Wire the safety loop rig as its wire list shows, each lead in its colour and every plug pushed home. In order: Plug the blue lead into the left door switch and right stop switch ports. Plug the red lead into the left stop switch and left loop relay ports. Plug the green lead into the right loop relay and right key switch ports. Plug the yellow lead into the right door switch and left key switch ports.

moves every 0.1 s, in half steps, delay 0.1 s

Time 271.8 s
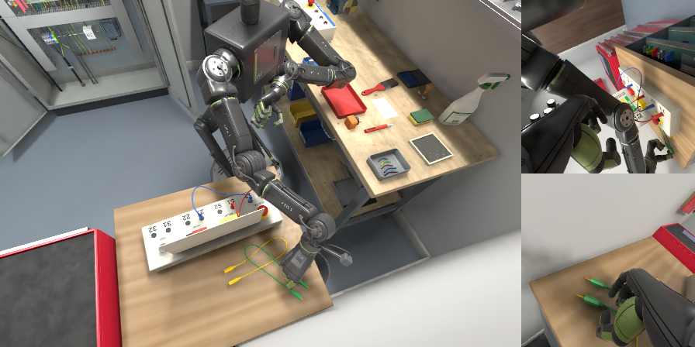C559 R535718283510599490430500429012t517528606i517566608m506544575r490540566l478539560e495674363 L512669397521533408597500522015t518475606i517432608m506457574r490460566l478460559e589674477

R498524496t500501500i500499500m500500499r500501500l501500500
R501512502t500500499i501497499l500500499
R500504504t500502499i501495498m500500497r500501498l500500498
Rt500504499i501494498m500500497r500500497
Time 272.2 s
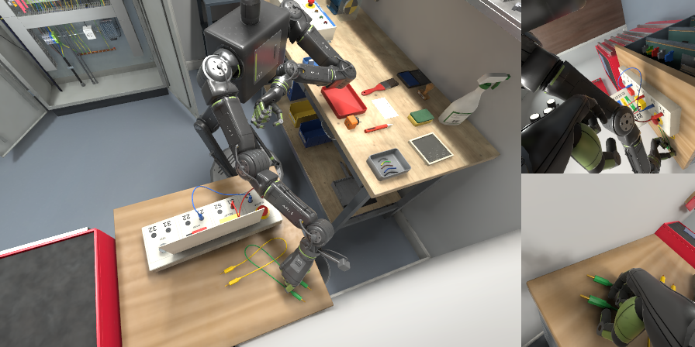C559 R535723281510599490429500430010t517529606i518565608m506544574r490541566l479539559e498673363 L513669397521533408597500522015t518475606i517432608m506457574r490460566l478460559e589674477

Rt500500501i499501501m500500501r500499501l500500501
R497496504r500500502
Rr500500502
hold
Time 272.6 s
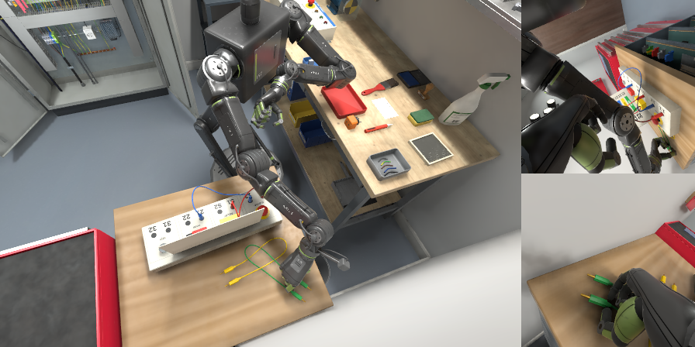C559 R535723281510599490429500430008t517530606i518563607m506543573r490540565l478539559e498673363 L512669397521533408597500522015t518475606i517432608m506457574r490460566l478460559e589674477

Ri500501500
R498498505
hold
hold
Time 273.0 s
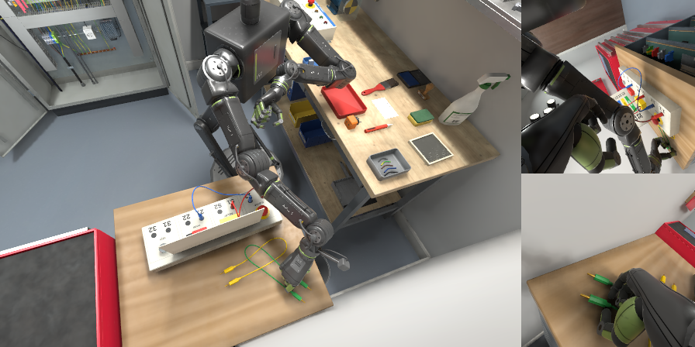C559 R535723281510599490429500430009t517530606i518564608m506544574r490540566l478539560e498673363 L512669397521533408597500522015t518475606i517432608m506457574r490460566l478460559e589674477

hold
R497500504
hold
R496502502
